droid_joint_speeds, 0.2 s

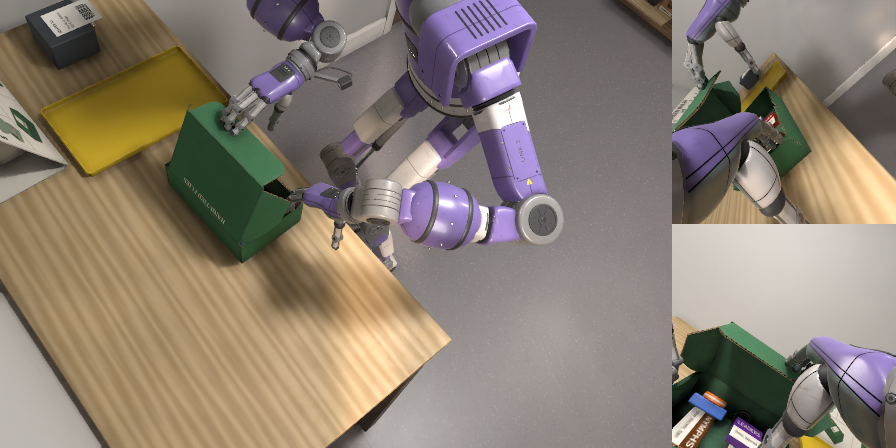R joints 120 16 -115 137 6 -100 112, 437 57 189, 55 16 -82, 79 23 57, 96, tips 15 -13 123, 21 106 124, 4 108 125, -12 106 122. L joints 16 60 6 128 81 -67 -50, 384 252 87, 22 5 -97, -28 96 -1, 96, tips 15 12 123, 22 -106 123, 4 -106 125, -13 -107 121. Torso joints 406. Base. Camera 758 765 1201, -32 -39 -87, -88 45 13

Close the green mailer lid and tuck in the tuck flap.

[-0.02, -0.01, -0.05, -0.03, -0.10, -0.01, 0.02, 0.00, 0.000, 0.000, 0.000, 0.000, 0.000, 0.000, 0.000, 0.000, 0.000, 0.000, 0.000, 0.000, 0.00, 0.00, 0.00, 0.00, 0.00, 0.00, 0.00, 0.00, 0.000, 0.000, 0.000, -0.003, 0.030, 0.009, 0.000, 0.000, 0.000, 0.000, 0.000, 0.000, 0.000, 0.000, 0.000, 0.00]
